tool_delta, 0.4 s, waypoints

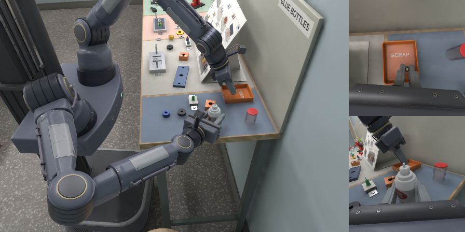R 120 639 663, 56 17 81, 82 0 -57, 40. L 199 636 796, 45 89 -4, -8 0 -100, 9. Base. Camera 681, -2 69 72, 100 3 0

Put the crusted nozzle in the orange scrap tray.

R500500500499500500493 L490500519500500502497 B500500500
